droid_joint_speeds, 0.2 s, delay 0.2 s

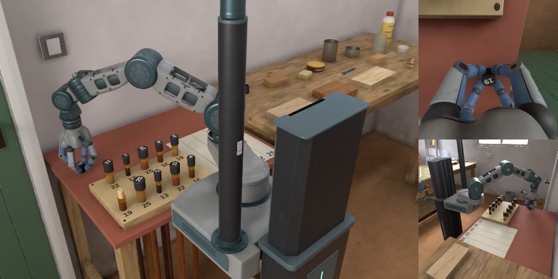R joints 23 -63 55 64 0 60 -4, 599 260 37, 0 0 -100, 72 69 1, 27, tips 0 -20 158, 22 0 158, 0 26 158, -23 0 158. Torso joints 574. Base. Camera -580 645 827, 66 -54 -51, -64 -77 -2

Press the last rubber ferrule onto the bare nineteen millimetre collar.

[0.36, -0.66, -0.51, 0.36, 0.02, 0.17, 0.28, 0.96, 0.000, 0.027, -0.020, -0.046, 0.000, -0.031, 0.000, -0.047, -0.032, 0.048, 0.000, -0.033, -0.005, 0.000, 0.000, 0.00]
